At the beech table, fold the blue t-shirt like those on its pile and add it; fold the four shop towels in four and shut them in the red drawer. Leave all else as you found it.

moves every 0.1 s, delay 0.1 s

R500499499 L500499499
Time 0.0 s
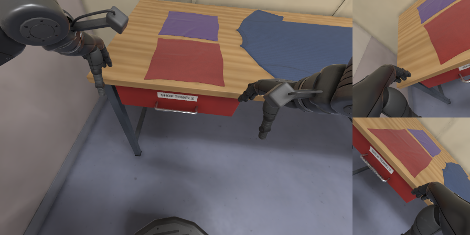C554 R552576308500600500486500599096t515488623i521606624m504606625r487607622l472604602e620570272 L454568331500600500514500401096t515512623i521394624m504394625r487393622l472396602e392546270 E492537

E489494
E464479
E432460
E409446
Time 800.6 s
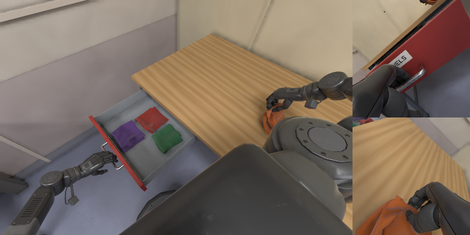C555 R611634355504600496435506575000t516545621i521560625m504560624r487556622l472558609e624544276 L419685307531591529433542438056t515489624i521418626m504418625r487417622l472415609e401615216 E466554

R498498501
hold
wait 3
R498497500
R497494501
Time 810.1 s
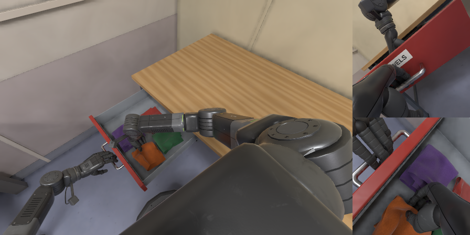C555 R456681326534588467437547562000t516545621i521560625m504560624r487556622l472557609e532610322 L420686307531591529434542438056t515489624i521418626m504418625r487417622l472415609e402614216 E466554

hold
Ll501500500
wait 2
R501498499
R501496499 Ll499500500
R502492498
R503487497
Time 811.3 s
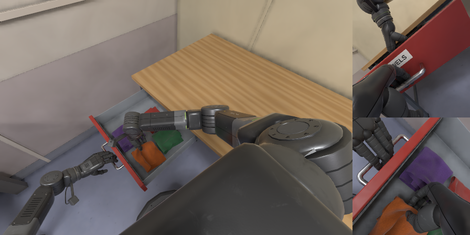C555 R457675324533588467437547562000t516545621i521560625m504560624r487556622l472557609e535608325 L420686307531591529434542438056t515489624i521418626m504418625r487417622l472415609e402615216 E466554

R509475491
R510475490499500499500
R511476488
R511477488499500499500
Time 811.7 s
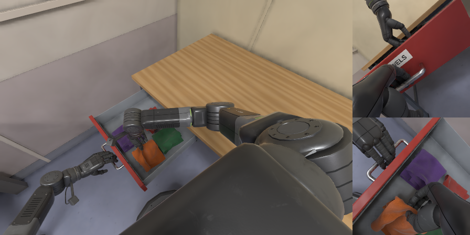C555 R461665321533588467437547562000t516545621i521560625m504560624r487556622l472557609e539607327 L420686307531591529434542438056t515489624i521418626m504418625r487417622l472415609e402615216 E466554

R512480487499500499500
R513482486
R515485484499500499500
R517487482
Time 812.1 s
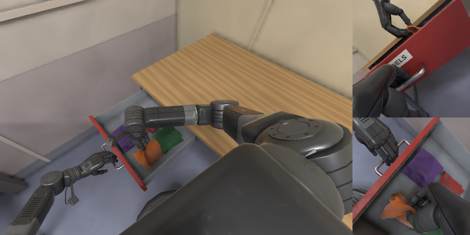C555 R465657316534588466438548562000t516545621i521560625m504560624r487556622l472557609e543606328 L420686307531591529434542438056t515489624i521418626m504418625r487417622l472415609e402615216 E466554

R517491482498500499500
R516495483
R514499485499500499500e508500500
R512502487
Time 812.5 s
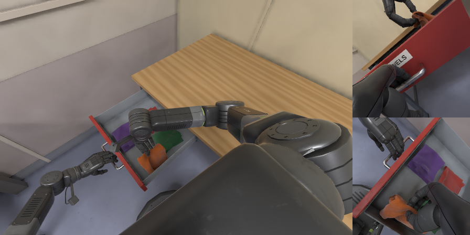C555 R472653309535587465438549561000t516545621i521560625m504560624r487556622l472557609e547606327 L420686307531591529434542438056t515489624i521418626m504418625r487417622l472415609e402615216 E466554

R508502492
R505502495
hold
R501500499
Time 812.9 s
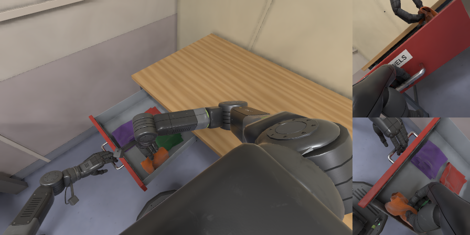C555 R475654305535587465439550561000t516545621i521560625m504560624r487556622l472557609e550606327 L420685307531591529434542438056t515489624i521418626m504418625r487417622l472415609e402614216 E466554

hold
hold
hold
hold
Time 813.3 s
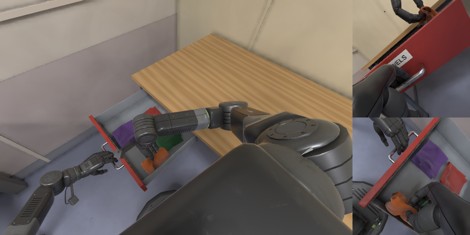C555 R475654305535587465439550561000t516545621i521560625m504560624r487556622l472557609e550606327 L420685307531591529434542438056t515489624i521418626m504418625r487417622l472415609e402614216 E466554

hold
hold
hold
hold
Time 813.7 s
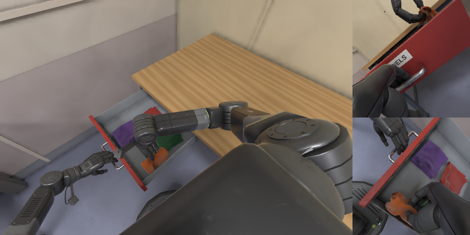C555 R475654305535587465439550561000t516545621i521560625m504560624r487556622l472557609e550606327 L420685307531591529434542438056t515489624i521418626m504418625r487417622l472415609e402614216 E466554

hold
hold
hold
hold
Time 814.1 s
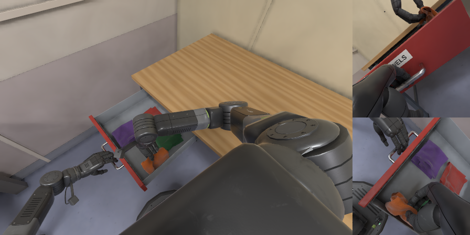C555 R475654305535587465439550561000t516545621i521560625m504560624r487556622l472557609e550606327 L420685307531591529434542438056t515489624i521418626m504418625r487417622l472415609e402614216 E466554

hold
hold
hold
hold
